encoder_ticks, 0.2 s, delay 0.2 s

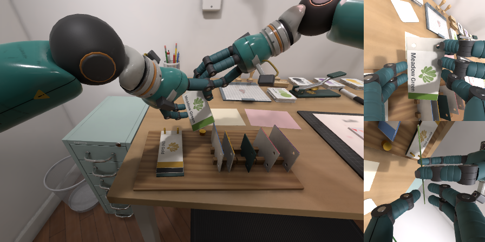R joints 55 44 -34 88 -85 60 90, 544 -57 150, 14 79 -60, -57 56 60, 12, tips 0 -15 146, 12 14 147, -12 14 146. L joints 46 29 -44 109 -153 56 -20, 515 -37 112, 57 -57 -59, -16 -78 60, 55, tips 0 36 146, 12 -35 147, -12 -35 147. Torso joints 462. Base. Head -1 35. Camera 195 -2 286, 82 -1 -57, -2 -100 0
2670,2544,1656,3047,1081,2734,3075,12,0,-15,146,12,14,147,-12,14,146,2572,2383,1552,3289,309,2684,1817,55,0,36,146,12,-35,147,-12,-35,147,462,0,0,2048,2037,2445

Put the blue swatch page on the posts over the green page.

2693,2607,1630,3113,1055,2814,2882,4,0,-9,144,12,10,145,-12,11,145,2618,2390,1539,3289,372,2800,1825,40,0,32,145,12,-32,146,-12,-31,147,462,0,0,2048,2036,2445
